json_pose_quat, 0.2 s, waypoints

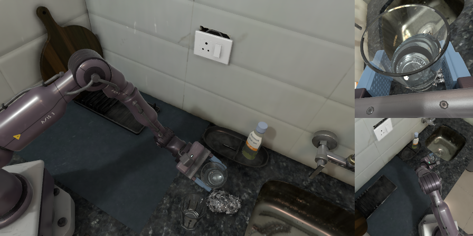R 524 -41 135, 63 -72 -28, -76 -51 -41, 63. Camera 299 -318 749, 22 63 -75, 96 -27 6
{"arm": {"position": [0.524, -0.041, 0.135], "rotation": [0.124, 0.639, -0.482, 0.587], "gripper": 0.063}}

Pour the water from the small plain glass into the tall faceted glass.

{"arm": {"position": [0.501, -0.057, 0.154], "rotation": [-0.010, 0.557, -0.547, 0.625], "gripper": 0.059}}
